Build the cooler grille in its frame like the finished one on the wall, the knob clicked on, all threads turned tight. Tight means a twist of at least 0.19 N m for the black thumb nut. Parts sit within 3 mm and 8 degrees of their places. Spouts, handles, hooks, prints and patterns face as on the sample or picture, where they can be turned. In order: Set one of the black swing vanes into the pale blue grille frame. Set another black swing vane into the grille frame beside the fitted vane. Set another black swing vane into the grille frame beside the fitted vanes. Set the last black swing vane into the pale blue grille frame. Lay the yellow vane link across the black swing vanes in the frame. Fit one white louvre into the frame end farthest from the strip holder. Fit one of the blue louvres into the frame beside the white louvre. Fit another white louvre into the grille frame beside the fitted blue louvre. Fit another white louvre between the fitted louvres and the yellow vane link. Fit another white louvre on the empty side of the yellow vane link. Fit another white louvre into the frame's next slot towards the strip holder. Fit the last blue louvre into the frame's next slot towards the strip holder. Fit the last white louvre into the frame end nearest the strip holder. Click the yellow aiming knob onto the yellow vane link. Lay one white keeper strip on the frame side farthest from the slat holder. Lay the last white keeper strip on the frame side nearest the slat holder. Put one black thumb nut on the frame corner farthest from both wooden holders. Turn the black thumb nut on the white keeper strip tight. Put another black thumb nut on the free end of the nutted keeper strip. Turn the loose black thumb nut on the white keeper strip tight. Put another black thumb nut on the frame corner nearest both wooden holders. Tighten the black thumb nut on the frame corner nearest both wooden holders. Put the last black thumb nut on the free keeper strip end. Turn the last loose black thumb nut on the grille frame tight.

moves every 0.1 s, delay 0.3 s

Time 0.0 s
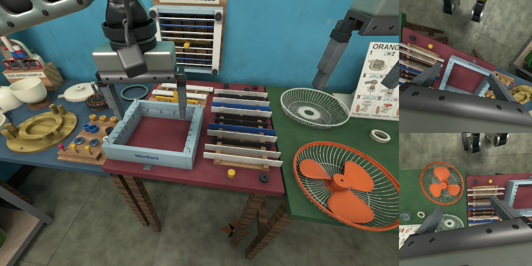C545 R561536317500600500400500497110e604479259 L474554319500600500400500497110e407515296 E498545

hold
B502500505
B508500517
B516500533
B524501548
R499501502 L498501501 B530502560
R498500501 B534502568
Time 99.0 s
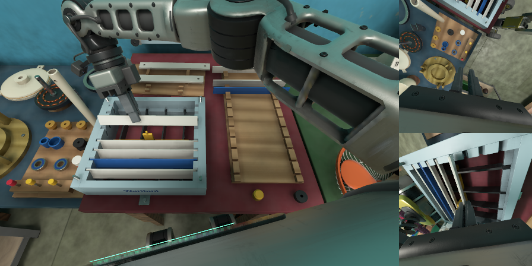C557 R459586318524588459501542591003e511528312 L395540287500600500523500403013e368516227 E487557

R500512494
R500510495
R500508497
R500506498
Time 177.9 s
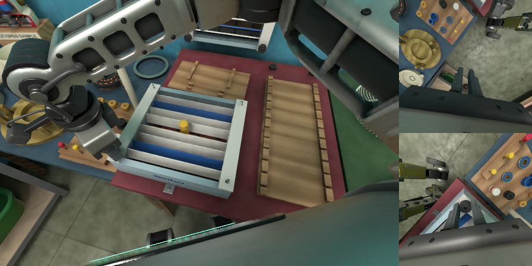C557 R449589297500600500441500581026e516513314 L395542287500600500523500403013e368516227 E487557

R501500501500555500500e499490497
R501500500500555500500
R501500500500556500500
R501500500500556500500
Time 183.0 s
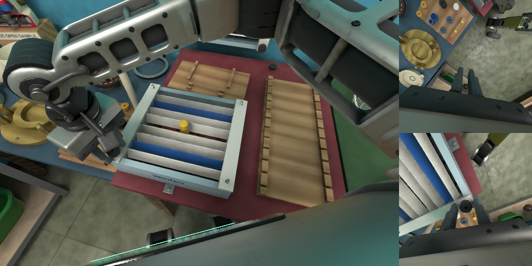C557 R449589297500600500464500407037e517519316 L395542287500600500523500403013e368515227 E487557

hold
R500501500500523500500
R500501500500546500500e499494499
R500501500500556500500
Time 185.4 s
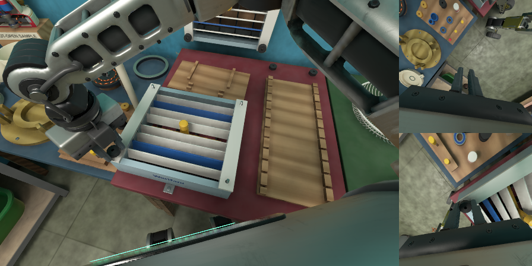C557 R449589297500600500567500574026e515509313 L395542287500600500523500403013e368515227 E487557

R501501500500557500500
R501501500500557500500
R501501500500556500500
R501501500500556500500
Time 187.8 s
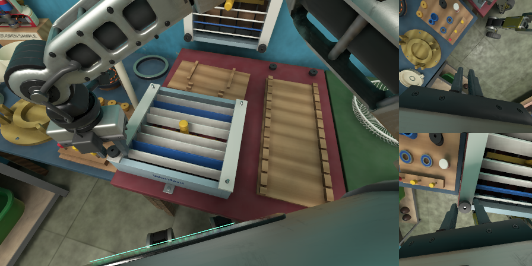C557 R449589297500600500597500524037e514506311 L395542287500600500523500403013e368515227 E487557

R500500501500444500500
R500500500500443500500
R500500501500443500500e500504501
R500500500500444500500
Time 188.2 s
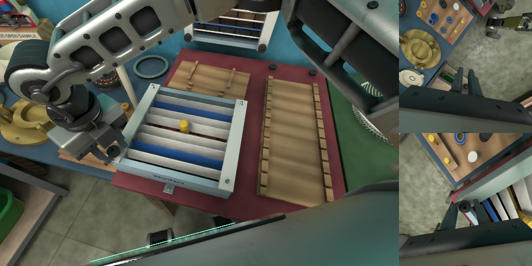C557 R449589297500600500549500587037e515510313 L395542287500600500523500403013e368515227 E487557

R500500500500444500500
R500500500500444500500
R500500500500444500500
R499500500500443500500
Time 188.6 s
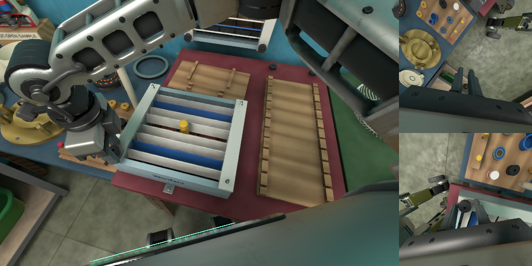C557 R449589297500600500469500595037e516512314 L395542287500600500523500403013e368515227 E487557

R499500500500443500500
R500500500500444500500
R500501500500444500500
R500500500500444500500
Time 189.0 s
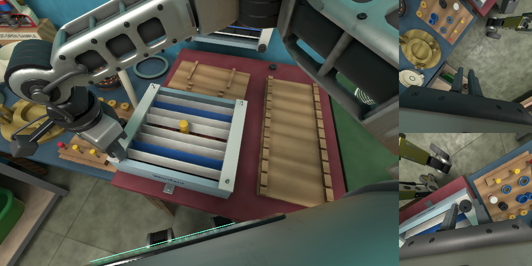C557 R449589297500600500409500542037e516515315 L395542287500600500523500403013e368515227 E487557

R500500500500444499500
R500500500500443499500
R500500499500443500500
R500500500500444500500
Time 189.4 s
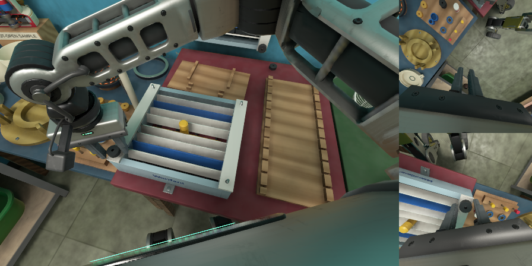C557 R449589297500600500407500462037e517517315 L395542287500600500523500403013e368515227 E487557

R500500500500444500500
R500500500500456500463
R500500500500478500500
hold
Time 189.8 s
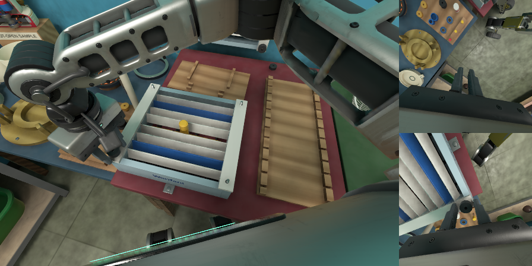C557 R449589297500600500465500406037e517519316 L395542287500600500523500403013e368515227 E487557

hold
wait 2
R500500500500523500500e499494499
R500500500500545500500
R500500501500555500500
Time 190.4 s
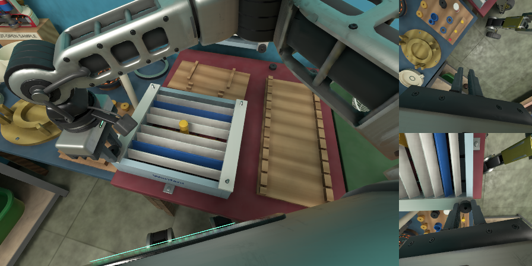C557 R449589297500600500494500400026e517520316 L395542287500600500523500403013e368515227 E487557

R500500501500556500500
R500500501500557500500
R500500501500557500500
R500500501500556500500
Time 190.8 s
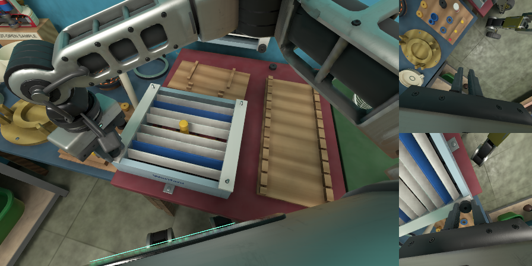C557 R449589297500600500445500416026e517518315 L395542287500600500523500403013e368515227 E487557

R500500501500556500500
R500500501500556500500
R501500501500557500500
R501500501500557500500
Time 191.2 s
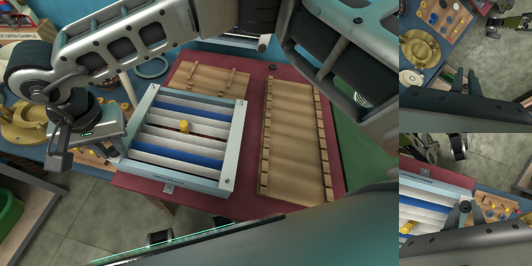C557 R449589297500600500401500483026e517517315 L395542287500600500523500403013e368515227 E487557

R501500501500556500500e498492498
R501501501500556500500
R501501501500556500500
R501501501500557500500
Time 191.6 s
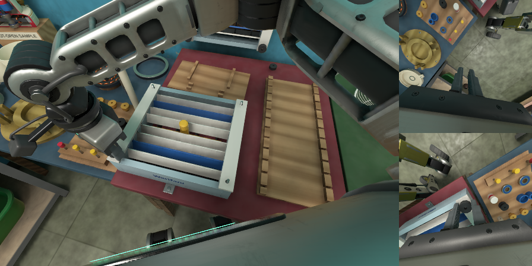C557 R449589297500600500421500561026e516515315 L395542287500600500523500403013e368515227 E487557

R501501501500557500500
R501501501500556500500
R501501501500556500500
R501501501500557500500
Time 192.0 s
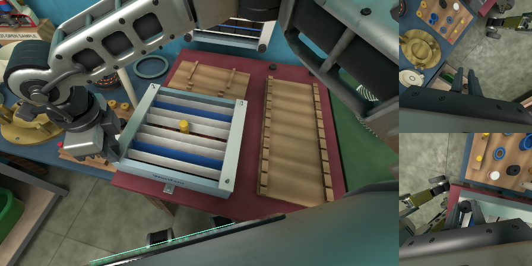C557 R449589297500600500490500600026e516512314 L395542287500600500523500403013e368515227 E487557

R501501500500557500500
R501501500500556500500e497488495
R501501500500556500500
R501501500500556500500
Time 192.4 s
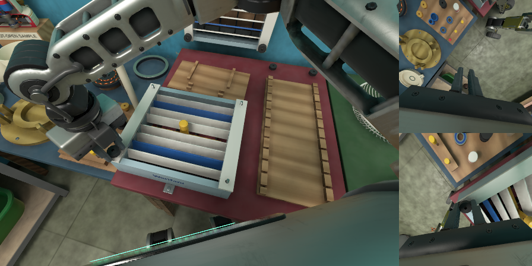C557 R449589297500600500566500575026e515510313 L395542287500600500523500403013e368515227 E487557

R501501500500556500500
R501501500500556500500
R501501500500556500500
R500501500500556500500
